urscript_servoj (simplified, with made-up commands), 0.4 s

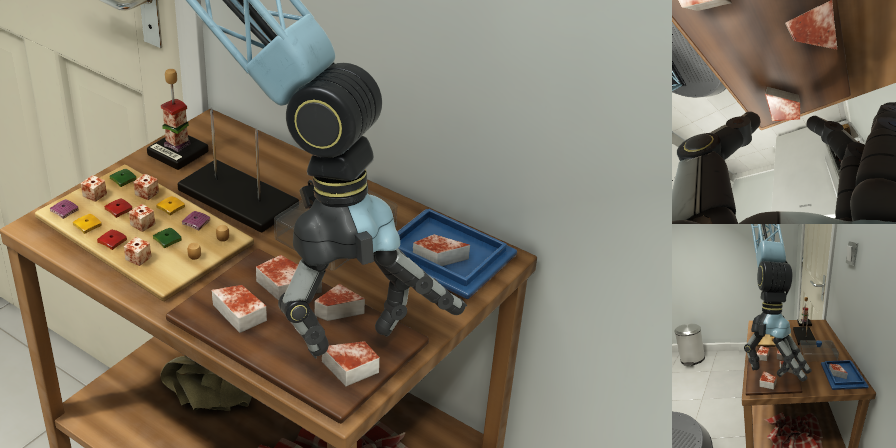R joints -45 87 -48 103 -91 -41 132, 646 10 78, -1 -17 -98, 100 -10 1, 62, tips 0 -44 176, 30 120 162, 0 41 178, -30 123 159. Torso joints 883. Camera 147 -836 967, 39 70 -60, 87 -49 1
servoj([-0.7859, 1.5212, -0.8417, 1.7928, -1.5835, -0.7070, 2.3071])
rq_move(152)
set_thumb([0.000, -0.044, 0.176])
set_index([0.030, 0.120, 0.162])
set_middle([0.000, 0.041, 0.178])
set_ring([-0.030, 0.123, 0.159])
set_torso([0.883])

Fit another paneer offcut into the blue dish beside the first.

servoj([-0.7764, 1.5426, -0.8292, 1.7710, -1.5727, -0.6970, 2.3066])
rq_move(161)
set_thumb([0.000, -0.041, 0.176])
set_index([0.030, 0.122, 0.159])
set_middle([0.000, 0.037, 0.177])
